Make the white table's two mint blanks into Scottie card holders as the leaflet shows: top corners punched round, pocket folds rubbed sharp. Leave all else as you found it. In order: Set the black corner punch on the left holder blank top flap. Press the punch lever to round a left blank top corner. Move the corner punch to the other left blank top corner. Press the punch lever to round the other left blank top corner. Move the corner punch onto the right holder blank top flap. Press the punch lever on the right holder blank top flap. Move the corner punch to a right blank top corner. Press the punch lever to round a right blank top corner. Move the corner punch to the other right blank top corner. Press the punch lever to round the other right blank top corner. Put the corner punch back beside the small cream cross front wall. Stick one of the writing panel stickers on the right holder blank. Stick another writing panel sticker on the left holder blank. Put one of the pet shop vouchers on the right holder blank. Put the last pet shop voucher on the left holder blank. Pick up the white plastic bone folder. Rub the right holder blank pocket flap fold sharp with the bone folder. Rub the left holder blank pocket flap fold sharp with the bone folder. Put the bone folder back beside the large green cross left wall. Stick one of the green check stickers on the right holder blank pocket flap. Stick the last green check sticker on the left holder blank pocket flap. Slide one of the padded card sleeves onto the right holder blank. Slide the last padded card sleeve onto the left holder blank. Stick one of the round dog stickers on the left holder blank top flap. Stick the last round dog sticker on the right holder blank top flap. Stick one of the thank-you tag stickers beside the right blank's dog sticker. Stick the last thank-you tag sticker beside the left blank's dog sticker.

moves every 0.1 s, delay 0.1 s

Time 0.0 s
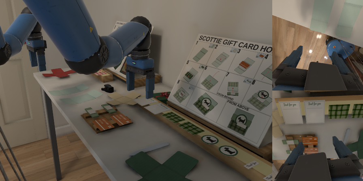C520 R501581464500600500563500422094e469528390 L386575531500600500563500423094e382539455

hold
B500501500
B500504498
B500508496
B499512495
B499516493
B499520491
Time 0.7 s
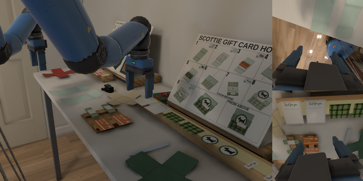C520 R501581464500600500562500422094e467528392 L386575533500600500563500422094e381539457

B499524489
B499527488
B499530486
B499533485
B499537484
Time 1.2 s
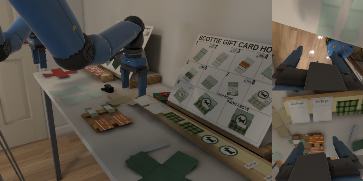C520 R495581471500600500559500419094e459528399 L384575544500600500559500419094e376539468

B498540482
B498543481
B499545480
B499547479
B498549478
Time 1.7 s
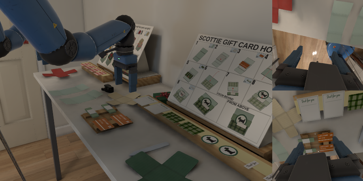C520 R487581481500600500553500415094e446528413 L381575562500600500553500415094e368539487

B498551477
B499553476
B499553476
B498554475
B498555475
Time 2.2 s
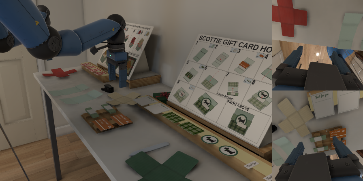C520 R479581493500600500546500411094e432528430 L381575583500600500546500411094e360539512

B498556475
B498556475
L500500500 B498556475
R500500500 B499556475
B499555475
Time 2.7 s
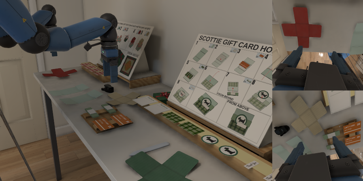C520 R470581510500600500536500407094e417528451 L381575610500600500536500407094e354539539

B498553476
B498552477
B499550478
B499549478
B498546479
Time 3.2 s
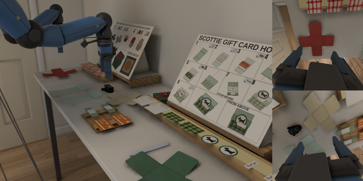C520 R464581526500600500528500404094e406528471 L385575633500600500528500404094e351539565

B498544480
B499542481
B499539482
B498535484
B498532486
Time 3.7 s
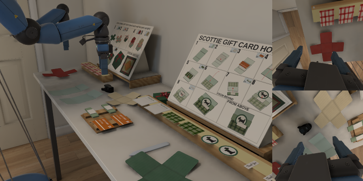C520 R460581539500600500520500402094e398528489 L389575652500600500520500402094e350539586

B499530487
B499526488
B499522490
B499518492
B500515493
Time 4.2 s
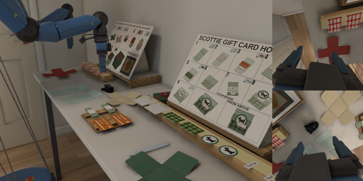C520 R458581548500600500515500401094e393528501 L393575664500600500516500401094e351539600

B500511495
B500506497
B499502499
hold
hold
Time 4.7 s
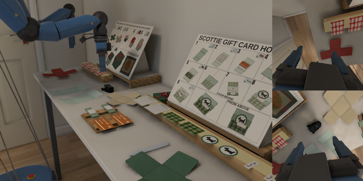C520 R457581551500600500514500401094e392528505 L394575668500600500514500401094e351539605

hold
hold
hold
R505500490500502500500 L508503488500504500470
R511500478500505500500 L516505473500508500500
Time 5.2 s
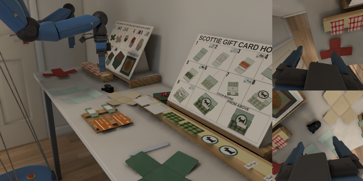C520 R457581551500600500514500401094e392528505 L394575668500600500514500401094e351539605

R518500464500509500500 L525507458500512500500
R524499454500512500500 L532509447500516500500
R526499449500512500500 L535511443500517500500
R525500452500511500500 L535511444500517500500
R520500462500510500500 L535512444499517499500
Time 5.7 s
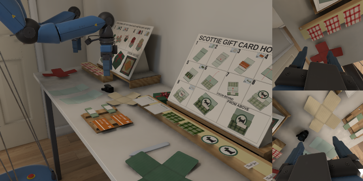C520 R467581530500600500497500400094e395529496 L408580645499600501489501401064e350542594

R514499474500507500500 L535512445499518499500
R507499487 L535512445499518500500
R501500496499501499500 L535511444499517500500
L535511443499517499500
L535511443499517499500
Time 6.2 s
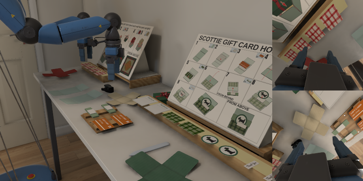C520 R474581518500600500486500401094e399528492 L426586617499600500460500408064e354542588

L535511444500517500500
L536510444500517500500
L536511444499518499500
L536511444499518499500
L536510444499517500500
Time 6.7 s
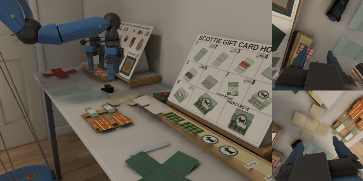C520 R474581518500600500486500401094e398528492 L447593583500600501430500429064e367538582

L535509446499516500500
L528508455499514499500
L520505467499510499500
L511502483500505499500
hold
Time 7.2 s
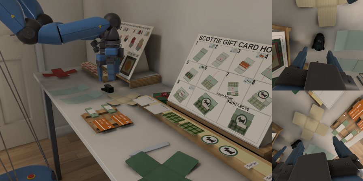C520 R474581518500600500486500401094e398528492 L462598558499600500414500449064e385528572

hold
R500499501 L500499501499500500500
L500500500
hold
hold
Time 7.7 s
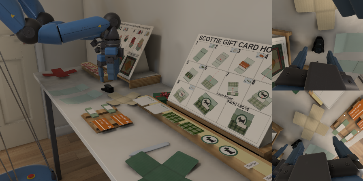C520 R474581518500600500486500401094e398528492 L464598556500600500413500451064e386527571

hold
L500507498500498500500
L499516496500496500500
L499522496500496500500
L500524497500497499500
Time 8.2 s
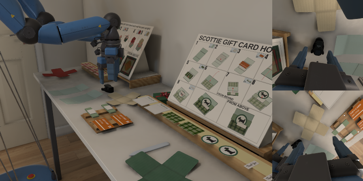C520 R474581518500600500486500401094e398528492 L464602554500600500414500449064e387526570

L500520498
L500513500
L500506500500500500500
hold
hold
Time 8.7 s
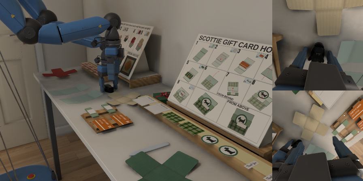C520 R474581518500600500486500401094e398528492 L464611554500600500416500446064e390524569

L499499500500500500472
hold
hold
hold
hold
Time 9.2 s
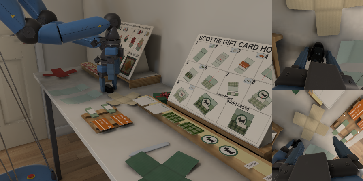C520 R474581518500600500486500401094e398528492 L464611554500600500416500447050e390524569

hold
hold
L500500500500500500492
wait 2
L499493501500498500500
L497485503500494500500
L490476508500484500500
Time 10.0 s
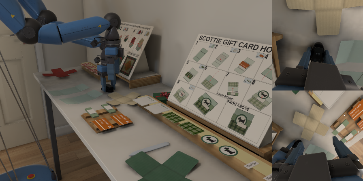C520 R474581518500600500486500401094e398528492 L463610554500600500416500445042e389525570

R497500501500499500500 L484471513500474500500
R487502504501496498500 L479476517500468500500
R474505508501493495500 L477484518500464501500
R459509513502489492500 L476492519500462501500
R447513517503485490500 L477497519500462500500
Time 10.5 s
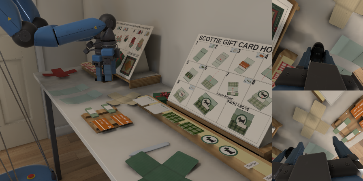C520 R469582520504600501492501400094e392532491 L455598561500600500452500412042e376534574

R442514519503483489500 L477500518500463500500
R442514519503483488500 L477501517500465501500
R443514519503484489500 L482504514501471501500
R443515519503483489500 L488505510501479500500
R443515519503483489500 L494503505500490500500
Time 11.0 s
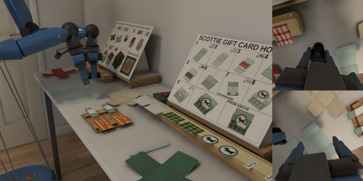C520 R438590530523597510523505403094e358543480 L443598571500600500517500401042e364539579

R442514519504483489500 L498501502500497500500
R442511519504483489500
R444510518503484490500
R456511514503487492500
R471511510502491495500
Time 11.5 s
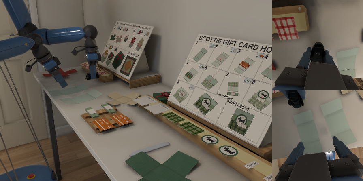C520 R406596541538589525553501415094e340542460 L441599572500600500527500404042e362540579

R486508506501495498500
R496503502
R499501500501500500500
hold
hold
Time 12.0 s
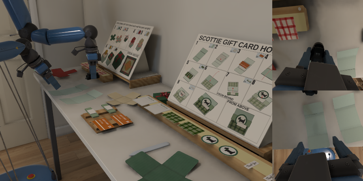C520 R398600543540587530560500420094e340541454 L442599572500600500527500404042e362540579

hold
hold
R501508501 L500500500
R501517501
R500520501
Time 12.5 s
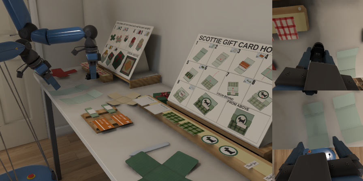C520 R398601543540587530560500420094e340541454 L441599572500600500527500404042e362540579

R499520500
R499515500
R500508500
R500503500
hold
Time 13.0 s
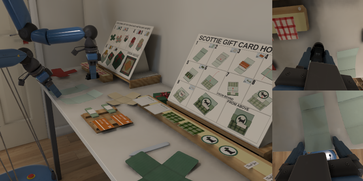C520 R398610544540587530560500420094e341541456 L441599572500600500527500404042e362540579

hold
R500502500499500501489
hold
R500502500500500500500
hold
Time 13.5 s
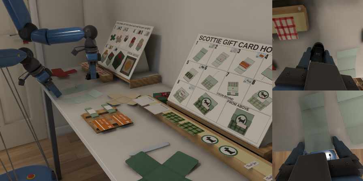C520 R398610544540587530560500420094e341541456 L441599572500600500527500404042e362540579

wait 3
R500502501500500500496
hold
hold
R501498499500497500500
R502495497500492500500 L500501500
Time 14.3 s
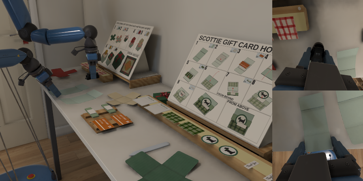C520 R398610544540587530561500420086e341541456 L441599572500600500527500404042e362540579

R503495492499484500500 L500507500
R503497488499477500500 L499514500
R503495489498478502500 L499520500
R503492493493483505500 L499524499
R502491497490489506500 L500521500
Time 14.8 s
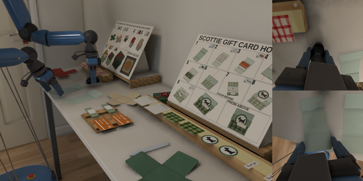C520 R400607539526589539583500444086e334540455 L441606572500600500527501404042e362540579

R501492500490495506500 L501513501
R501494501493499504500 L500506501
L499502500
R500499500499500500500
hold
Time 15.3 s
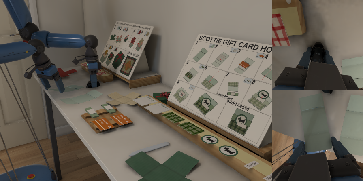C520 R400604539517594529587500450086e338542461 L441611572500600500527500404042e363539579

hold
L495502499
L491502498
L487502497
L485502497
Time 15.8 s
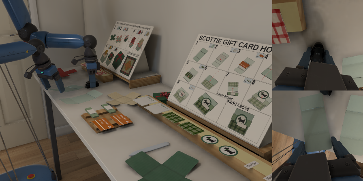C520 R400604539517594529587500451086e338542461 L439611571500600500527500404042e361540579

L485502497
R500500500 L488502497
L491502497
L494503498500500500512
hold
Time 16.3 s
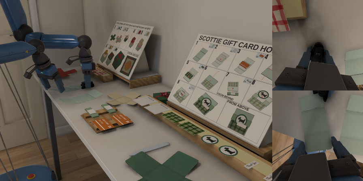C520 R400604539517594529587500451086e338542461 L434611570500600500527500404042e355542579

hold
hold
hold
hold
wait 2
L499492500
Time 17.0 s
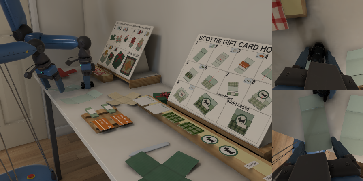C520 R400604539517594529587500451086e338542461 L433612570500600500527500404054e354542579

L498484500500500500460
L495481499
L493483498
L493490498
L494496498
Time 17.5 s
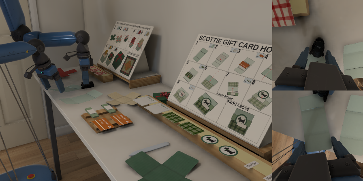C520 R400604539517594529587500451086e338542461 L431604569500600500527500404054e352542579

L495501498
L496504499
L498506499
L499506500
R501500500 L500504500
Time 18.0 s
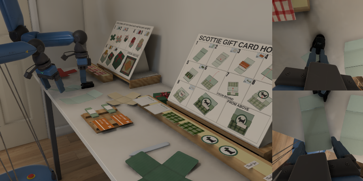C520 R400604539517594529587500451086e338542461 L429605569500600500527500404014e350543579

R502500501 L500505500
R503500501 L500507500
R503500501 L500509500
R504500501500500500500 L500512500
L499515500
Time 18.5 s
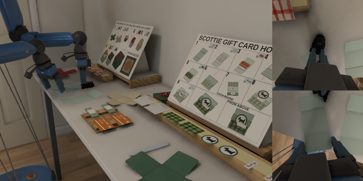C520 R401604539517594529587500451086e339542462 L429606569501600500527500404014e350543579

L499516500
L499516500
hold
hold
R503501501 L499514501
R502501501 L500512500
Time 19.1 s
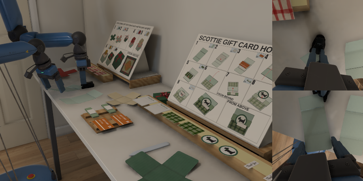C520 R401604539517594529587500451086e339542463 L429606569502600501527500404014e349543579

R501500501 L500508500
R500500501 L500505500
R500500500 L500500500
R499500500 L501496501499500501540
L504493501499500501540
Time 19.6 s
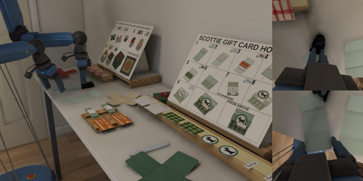C520 R401604539517594529587500450086e338542462 L429605569500600500527500404014e350543579

L507492502500500501540
L508492502500500500540
L507495502500500500538
L504497501
hold
